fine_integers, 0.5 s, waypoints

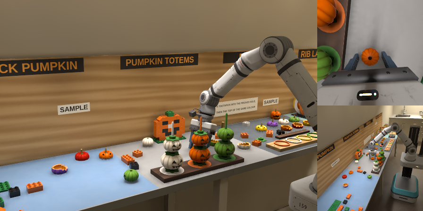R 244 -522 822, 30 7 -95, 23 -97 0, 69. Base. Camera 1152 578 1334, -52 -82 -22, -84 54 1
24412,-52152,82243,-30479,-3508,-4869,6877,0,0,0

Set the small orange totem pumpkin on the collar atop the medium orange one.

24414,-52156,81995,-30498,-3516,-4862,4977,-4,-1,0
